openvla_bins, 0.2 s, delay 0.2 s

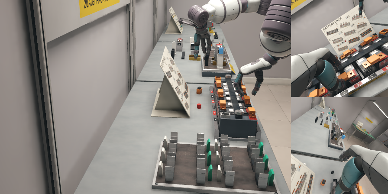R 313 -246 1885, 0 94 35, 55 -29 78, 119, tips 21 -14 152, 33 129 154, 9 130 155. L 474 -28 1555, 0 92 40, 99 7 -15, 34, tips 21 -30 153, 34 -85 155, 10 -85 155. Base. Camera 660, 0 -94 -35

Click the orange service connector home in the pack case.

127 131 128 128 148 136 226 128 138 128 127 121 128 128 122 128 111 122 117 128 128 128 73 128 128 128 128 128 128 128 128 128 128 128 128
